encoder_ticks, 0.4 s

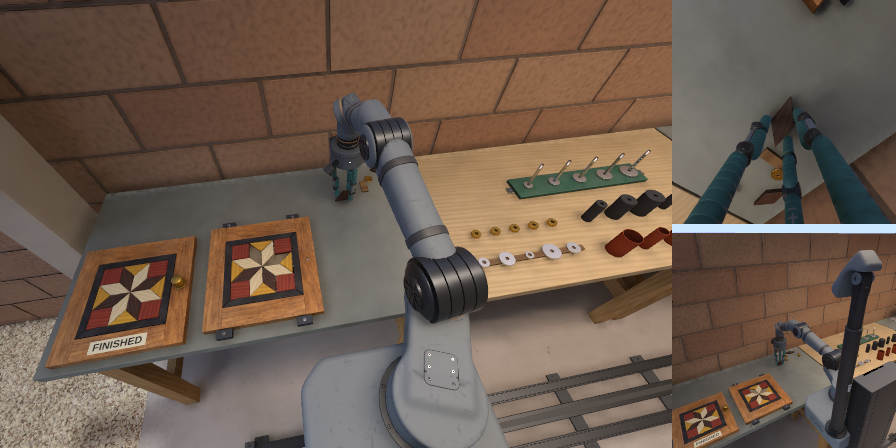R joints 21 -27 68 46 -21 78 -12, 709 2 34, 0 1 -100, 7 100 1, 41. Torso joints 781. Base. Head -10 52. Camera 14 156 768, 61 -11 -79, -17 -99 0
2289,1735,2822,2575,1805,2931,1911,41,781,0,0,2048,1935,2640

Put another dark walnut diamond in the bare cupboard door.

2381,1551,2721,2715,1834,2883,2022,35,782,0,0,2048,1934,2639
